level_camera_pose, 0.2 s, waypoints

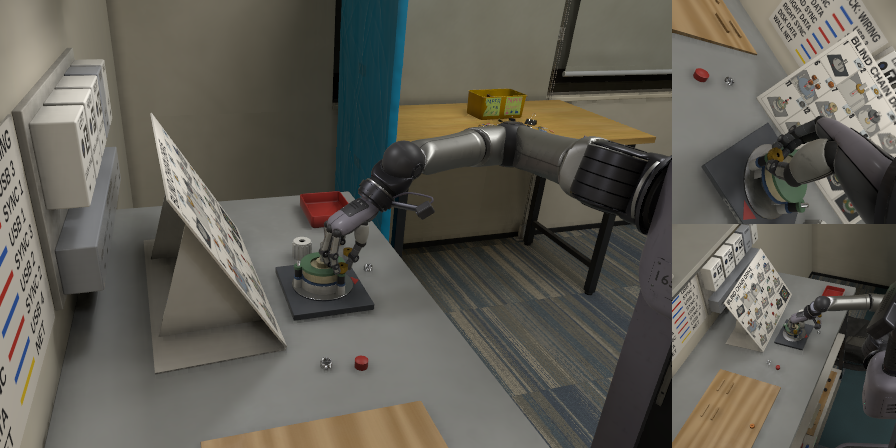R 27 474 825, -10 99 -5, -88 -11 -47, 10, tips 13 28 104, 20 52 106, 5 49 105, -8 34 51. Base. Camera 546, 2 43 90, 100 -4 0
R507619456490599495412489453010t500500500i500500500m500500500r500500500 B500500500

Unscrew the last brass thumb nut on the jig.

R507618456493599490445488417000t502519493i498487496m500491496r500500498
